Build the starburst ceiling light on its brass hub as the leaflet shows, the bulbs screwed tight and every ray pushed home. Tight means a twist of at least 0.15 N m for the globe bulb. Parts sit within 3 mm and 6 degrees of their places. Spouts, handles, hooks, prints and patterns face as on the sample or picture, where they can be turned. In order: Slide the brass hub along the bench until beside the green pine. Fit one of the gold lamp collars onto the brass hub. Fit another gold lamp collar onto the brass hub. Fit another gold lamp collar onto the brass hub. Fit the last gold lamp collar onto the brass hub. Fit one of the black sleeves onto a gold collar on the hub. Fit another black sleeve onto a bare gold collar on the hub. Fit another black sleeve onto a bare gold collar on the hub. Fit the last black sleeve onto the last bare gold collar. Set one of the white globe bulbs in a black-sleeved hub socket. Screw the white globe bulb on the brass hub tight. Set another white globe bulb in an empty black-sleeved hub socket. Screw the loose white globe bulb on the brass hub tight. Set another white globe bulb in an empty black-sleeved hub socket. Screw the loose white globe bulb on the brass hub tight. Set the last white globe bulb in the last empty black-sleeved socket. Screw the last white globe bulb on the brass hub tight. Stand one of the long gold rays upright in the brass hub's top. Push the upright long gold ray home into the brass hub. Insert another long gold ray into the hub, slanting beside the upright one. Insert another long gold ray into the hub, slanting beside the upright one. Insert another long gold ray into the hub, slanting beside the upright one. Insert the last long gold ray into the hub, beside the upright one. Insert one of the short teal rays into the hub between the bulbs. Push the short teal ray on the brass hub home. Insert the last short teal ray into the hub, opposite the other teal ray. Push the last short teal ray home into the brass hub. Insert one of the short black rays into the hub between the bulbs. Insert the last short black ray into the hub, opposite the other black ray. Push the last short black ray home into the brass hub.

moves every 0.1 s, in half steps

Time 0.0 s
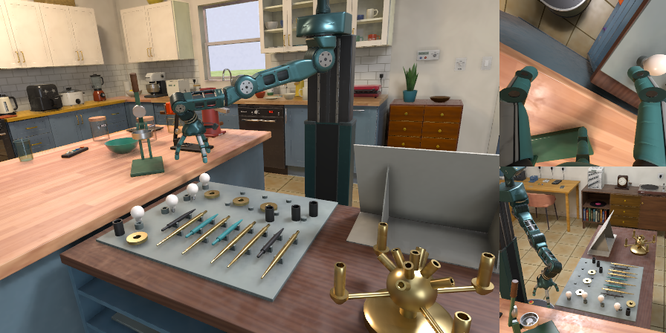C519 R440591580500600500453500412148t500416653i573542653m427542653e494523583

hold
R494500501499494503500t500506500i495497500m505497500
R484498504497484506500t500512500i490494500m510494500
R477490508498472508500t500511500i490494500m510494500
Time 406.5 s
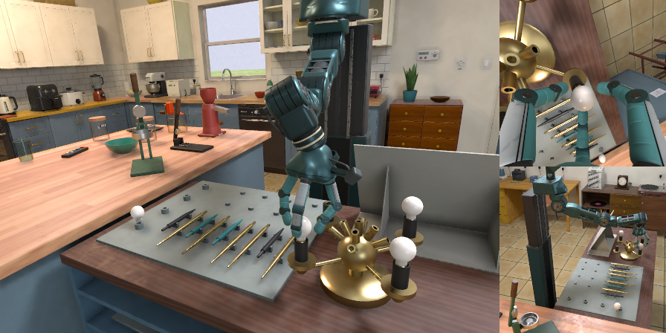C519 R523575392481597483404478481052t500465652i530517652m470517653e540520460

R498500501500446500500
R501498502500476500500
hold
hold
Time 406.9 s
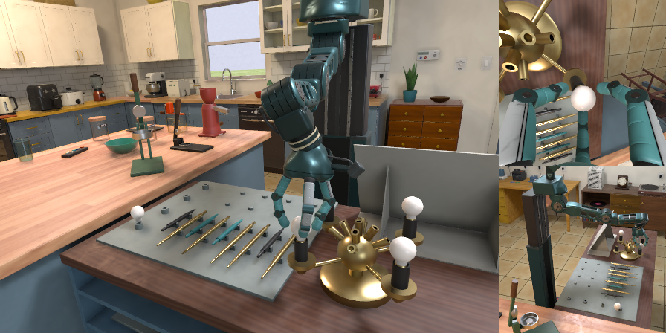C519 R523575392486597479412478458053t500465652i530517652m470517653e539513459

Rt500501500i499499500m502499500
Rt500505500i496498500m505497500
hold
R499500498500502500500t500505500i496498500m505497500
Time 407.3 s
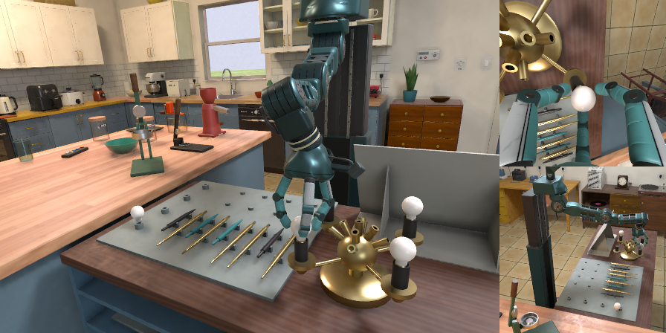C519 R523575392485597479412478458044t500470652i526515652m474515653e539513459

Rt500505500i496498500m505497500
R500498500t500505500i496498500m502499500
Rt500505500i496498500m500500499
R500500500500506500500t500501500i499499500m503499499
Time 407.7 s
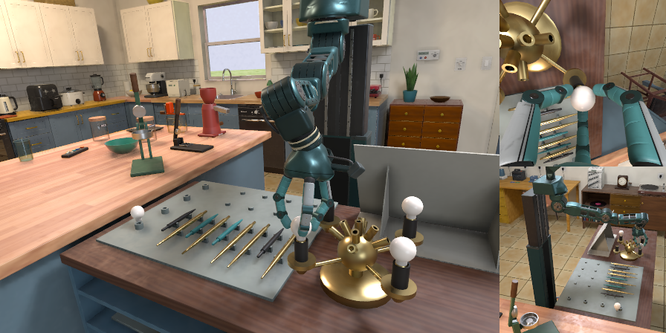C519 R523575391485597479411478459039t500474653i524514653m475515653e539513458

R499500498500538500500t500504498i494497498m509495497
R501500497500572500500t500508496i490494495m513492495
R501500497500594500500m511493496
R501500497500608500500
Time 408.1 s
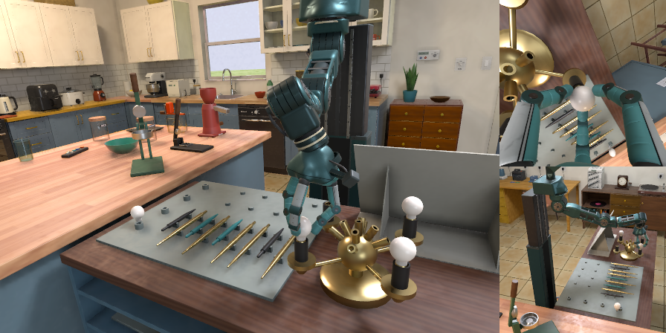C519 R523575391477597490403478510036t500474652i522513652m477513653e541522461

R501500497500616500500
R501500497498618501500t500509497m512493495
R501500496498618501500t500510497i489494496m513492495
R499500496500618500500t500511496i487493495m514491494
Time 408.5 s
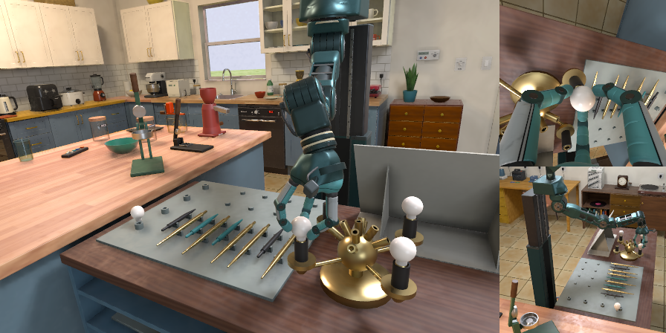C519 R523576391477597511444477580036t500474652i523513652m477513653e545527461

R499500496500618500500
R499500498498618501500
R499500498498592501500i487493494
R499498498498546501500
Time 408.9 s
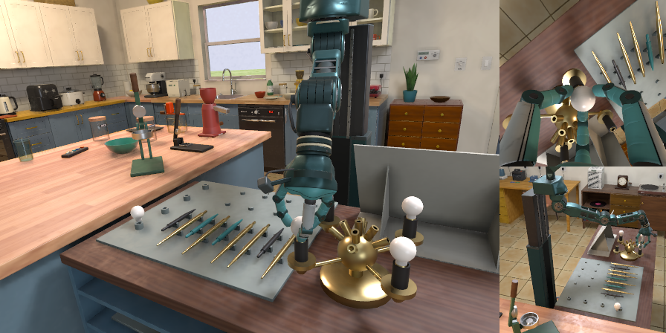C519 R523576391489597523508478597036t500474652i523513652m477513652e547522459

hold
Rt500509497i489494496m512492495
R502500499500500500500t500507497i491495496m510494496
Rt500509497i490494496m512493495
Ri488493495m513492495
Rt500505499i494496498m507496498
Rt500500499i499500500m500500501
Rt500499500i501500500m499500500
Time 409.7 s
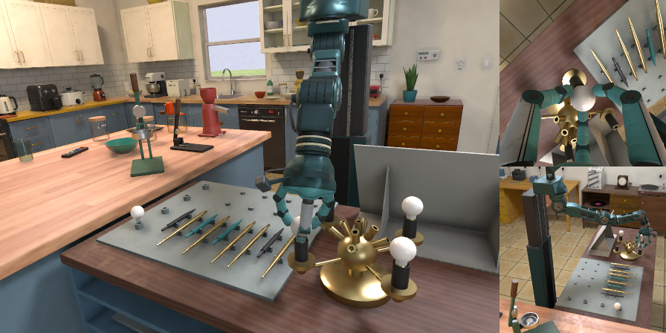C519 R523575391490597523513478597038t500473652i524514653m476514653e547521458

R502500499t500498500i501501500m499501500
Rt500498500i502501500m498501499
Rt500497500m498501500
R501500502500474500500t500494500i505503500m495503500
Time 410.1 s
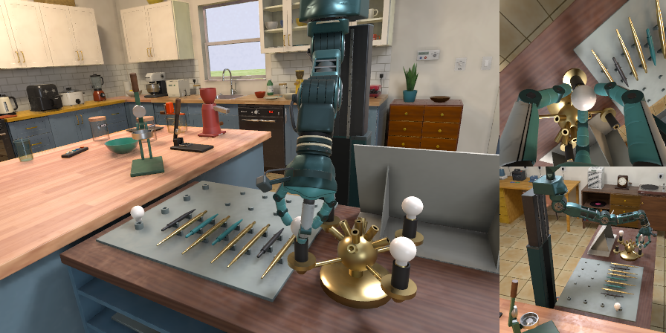C519 R523575391490597523512478597044t500470652i526515653m474515653e547521458

R501500504500430500500
R502500506500396500500
R501498504500384500500
R501500502500382500500
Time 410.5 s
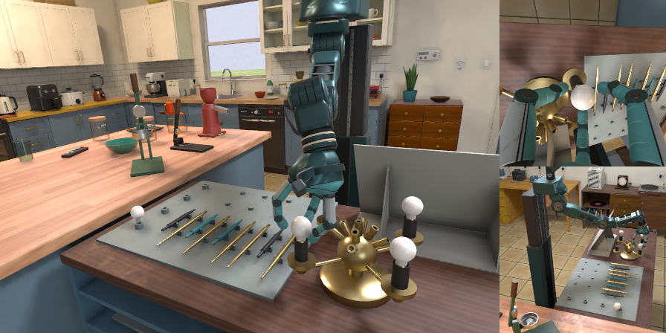C519 R524575391476597510443478579053t500466653i530517653m470517653e546528461

R499500503500382500500
R497500503500382500500
R499500503500382500500
R497500503500386500500
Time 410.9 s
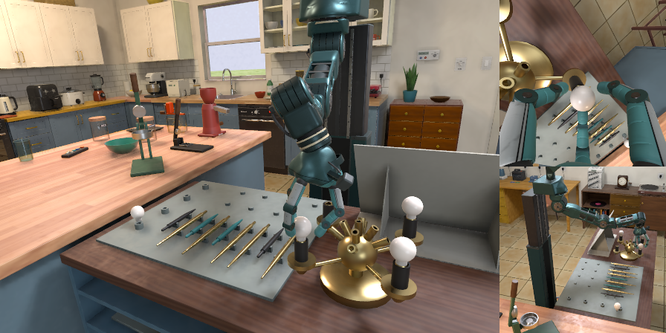C519 R523575391475597491405477519053t500466653i530517653m470517653e542526462

R497498503500390500500
R499498503502408499500
R501498502502448499500
hold
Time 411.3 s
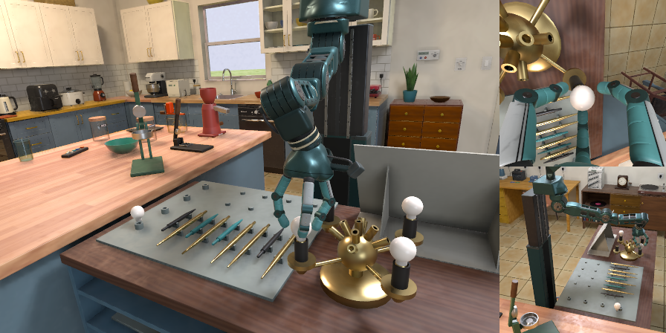C519 R523575392486597479412478459053t500466653i530517653m470517653e539513459

hold
hold
Rt500505500i495497500m505497500
hold
Rt500505500i495497500m505497500
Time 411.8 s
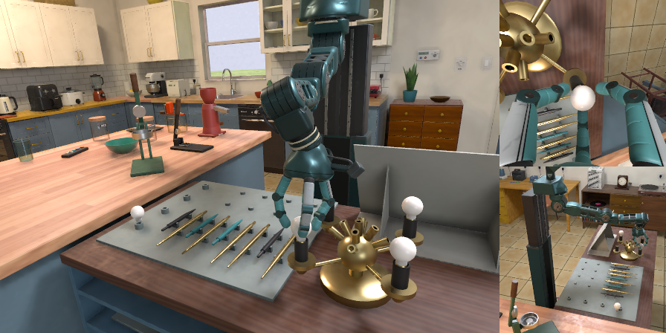C519 R523575392485597479412478459045t500469652i527516653m473515653e539513458

Rt500505500i495497500m506497500
Rt500505500i495497500m505497500
Rt500505500i495497499m501499499
Rt500503499i495497498m506497498
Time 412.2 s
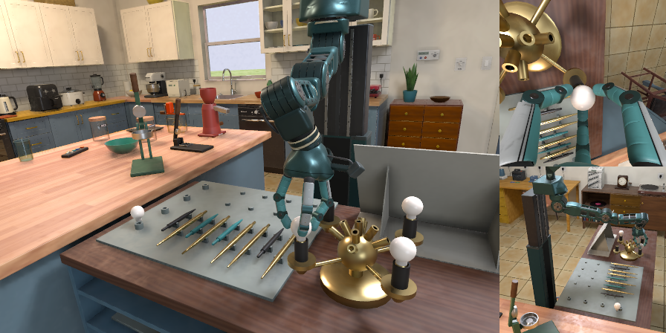C519 R523575392485597479412478459038t500473653i523514653m476514653e539513458

R499502498500508500500t500507497i490494495m511493495
R499502498500538500500t500508496i489494495m513493494
R501500497500570500500m512493495
R501500497498590501500
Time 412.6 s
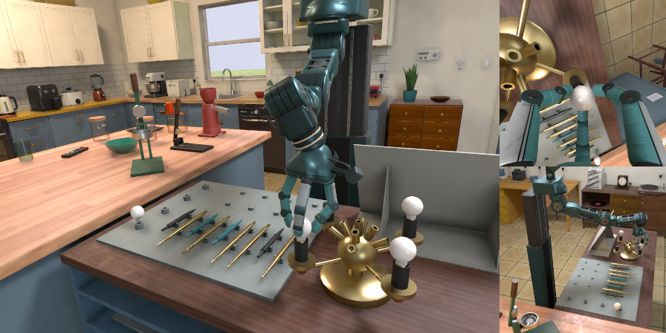C519 R523575391479597485403478491036t500473652i522513653m477513653e540519460

R501500497498604501500
R501500497500614500500
R501500496500618500500
R501500496500618500500t500509497i488493495m513492495
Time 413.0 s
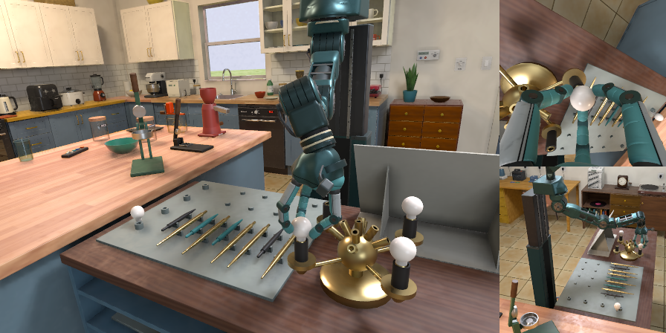C519 R523575391475597506428477565036t500474652i522513652m477513653e544527462

R499500496498618501500t500510496i487493494m515491493
R499500496498618501500t500511496i486492494m515491493
R499500498500618500500t500509497i488493495m513492494
R499500498500596500500t500510496i487493494m514491493
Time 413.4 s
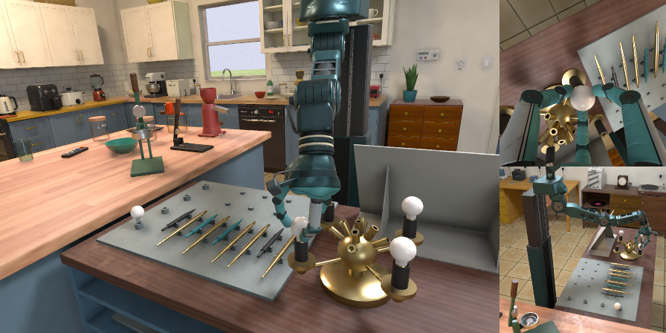C519 R523576391487597523500477597036t500474652i522513652m477513653e547524459

R499500498498552501500t500511496i486492494m515491493
R502500499498518501500
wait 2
Rt500506498i492496497m509495497
Rt500501500i499500500m501499500
Rt500499500i501500500m499500500
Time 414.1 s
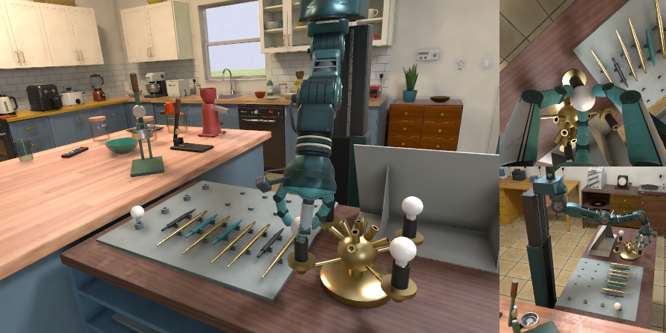C519 R523576391490597524513478597037t500473652i523513653m476514653e547521458

Rt500498500i501500500m499501500
Rt500498500i501500500m498501500
R501500502500496500500t500497500i501501500m498501500
R501500502494470502500t500494500i506503499m494503499
